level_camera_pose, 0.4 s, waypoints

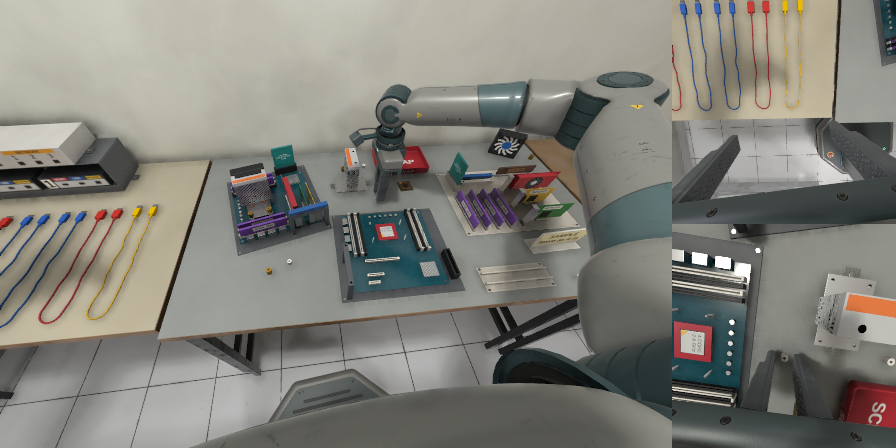R 129 532 535, 0 100 -1, -10 1 99, 25. L -555 258 190, 0 100 0, 97 0 23, 128. Base. Head -12 52. Camera 564, 0 79 62, 100 0 0
R532633384500600499490501599025 L361564298500600500597500523128 B500500500 E500500

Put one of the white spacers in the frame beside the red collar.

R532637384500600500490500599025
